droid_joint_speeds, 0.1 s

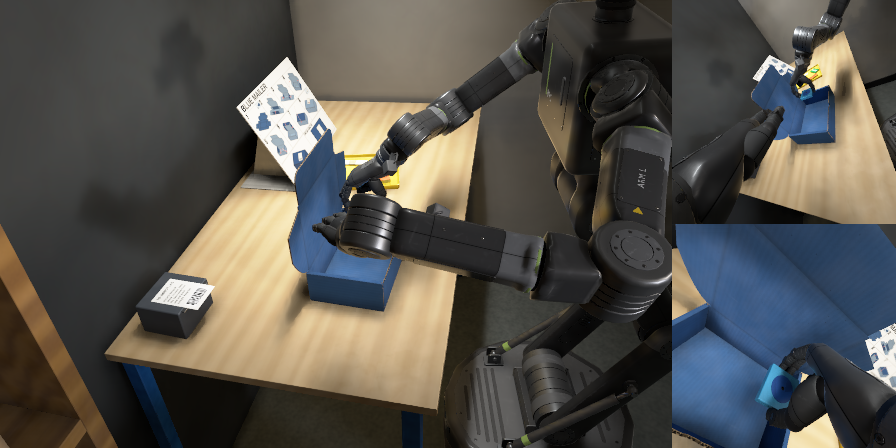R joints 46 14 -65 102 12 -100 75, 461 -20 928, -1 -1 -100, 98 -21 0, 55, tips 15 10 124, 24 80 125, 6 81 125, -10 43 56, -22 42 51. L joints 49 71 -40 88 118 -76 -61, 442 363 1070, 5 -17 -98, -34 92 -18, 30, tips 55 -104 74, 27 -143 97, 4 -154 102, -18 -145 97, -40 -123 86. Torso joints 383. Base. Camera 365 1069 1649, 13 -81 -57, -99 -9 -9

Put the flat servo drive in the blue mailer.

[0.00, 0.00, 0.00, 0.01, -0.01, -0.01, 0.00, 0.58, 0.000, 0.000, 0.000, 0.000, 0.000, 0.000, 0.000, 0.000, 0.000, 0.000, 0.000, 0.000, 0.000, 0.000, 0.000, 0.00, 0.01, 0.00, 0.01, 0.00, 0.01, 0.00, 0.69, 0.000, 0.000, 0.000, 0.000, 0.000, 0.000, 0.000, 0.000, 0.000, 0.000, 0.000, 0.000, 0.000, 0.000, 0.000, 0.000, 0.000, 0.000, 0.00]
